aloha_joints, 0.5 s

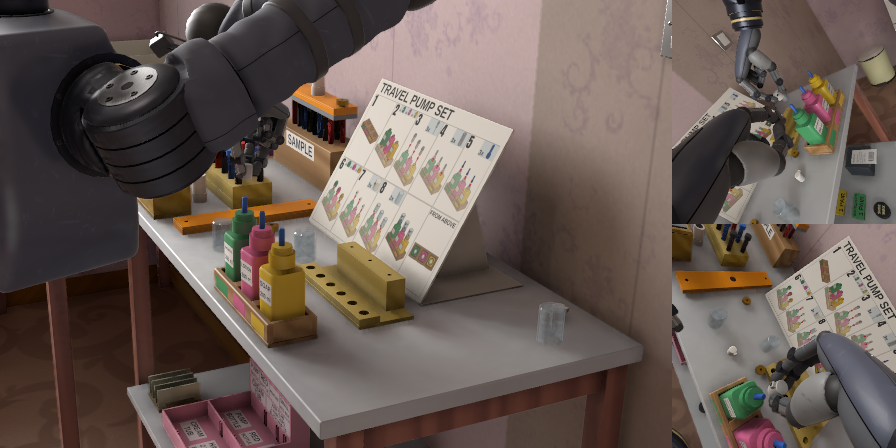R joints 117 13 -105 122 -106 70 -83, 400 51 1016, -8 -3 -100, 95 30 -8, 10, tips 15 33 124, 24 58 125, 7 57 125, -10 43 56, -22 42 51. L joints 76 97 -86 130 139 -44 -68, 352 236 996, 11 -36 -93, -25 89 -38, 0, tips 33 -78 95, 29 -110 121, 5 -41 64, -10 -38 59, -22 -37 55. Torso joints 676. Base. Camera -430 -1013 1413, 65 68 -34, 73 -68 1
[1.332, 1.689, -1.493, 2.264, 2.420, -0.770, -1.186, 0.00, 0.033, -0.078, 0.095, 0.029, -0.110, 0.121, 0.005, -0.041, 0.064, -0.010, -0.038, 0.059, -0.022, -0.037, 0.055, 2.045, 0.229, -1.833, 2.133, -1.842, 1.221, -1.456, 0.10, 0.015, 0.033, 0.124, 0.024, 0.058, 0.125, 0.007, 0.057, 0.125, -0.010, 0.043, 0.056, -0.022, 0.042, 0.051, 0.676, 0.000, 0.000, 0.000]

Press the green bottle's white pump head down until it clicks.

[1.332, 1.689, -1.493, 2.265, 2.420, -0.770, -1.186, 0.00, 0.033, -0.078, 0.095, 0.029, -0.110, 0.121, 0.005, -0.041, 0.064, -0.010, -0.038, 0.059, -0.022, -0.038, 0.055, 2.011, 0.224, -1.809, 2.002, -1.659, 1.223, -1.639, 0.00, 0.015, 0.047, 0.119, 0.023, 0.051, 0.123, 0.006, 0.049, 0.122, -0.010, 0.043, 0.056, -0.021, 0.042, 0.051, 0.676, 0.000, 0.000, 0.000]
